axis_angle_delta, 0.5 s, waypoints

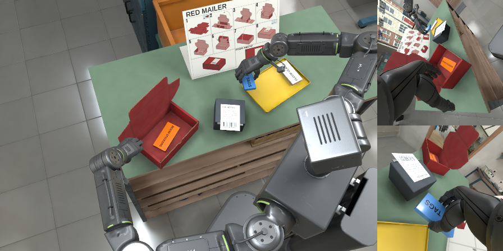R 399 -357 114, -2 -2 -100, 69 73 -3, 43, tips 13 9 105, 18 65 105, 3 65 105, -11 65 102, -23 74 92. L 549 187 160, 26 -2 -97, 16 99 3, 72, tips 13 3 104, 18 -81 105, 3 -82 105, -11 -82 102, -23 -82 89. Base. Camera 165 423 1246, 24 -37 -90, -81 -58 2

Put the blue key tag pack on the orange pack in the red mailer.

right position: 10.5 17.1 0.3; rotation: 0.02 -0.04 -1.00 35.0; gripper: 2.9; thumb: 0.0 1.5 -0.2; index: 0.0 -0.9 -0.1; middle: 0.0 -0.4 -0.1; ring: 0.0 -0.2 0.0; little: 0.0 0.1 -0.1
left position: 0.0 0.0 0.0; gripper: 7.2; thumb: 0.0 0.0 0.0; index: 0.0 0.0 0.0; middle: 0.0 0.1 0.0; ring: 0.0 0.0 0.0; little: 0.0 0.0 0.0
base: 0.0 0.0 0.0
